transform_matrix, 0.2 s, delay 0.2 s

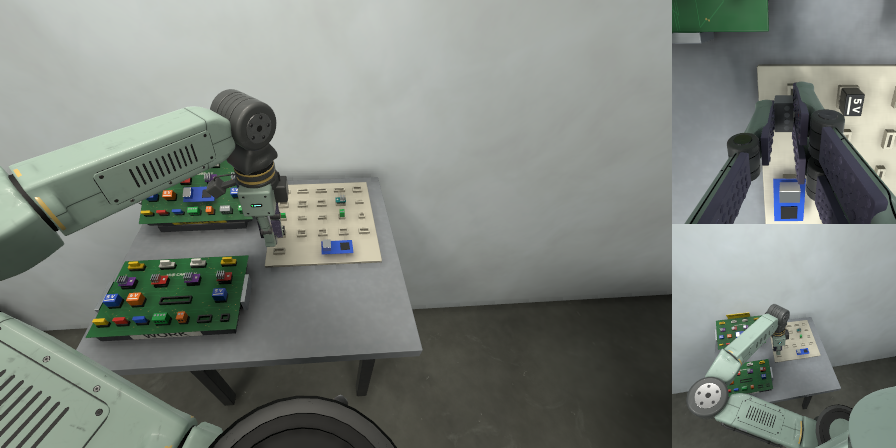R 658 -2 77, 1 0 -100, 98 -21 1, 12. Base. Camera 234 -21 529, 67 -18 -72, -26 -96 0
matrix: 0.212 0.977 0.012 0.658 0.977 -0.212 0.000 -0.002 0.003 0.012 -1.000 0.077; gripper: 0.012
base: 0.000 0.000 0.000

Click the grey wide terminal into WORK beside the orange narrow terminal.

matrix: 0.203 0.979 0.001 0.592 0.979 -0.203 -0.005 0.070 -0.005 0.002 -1.000 0.095; gripper: 0.000
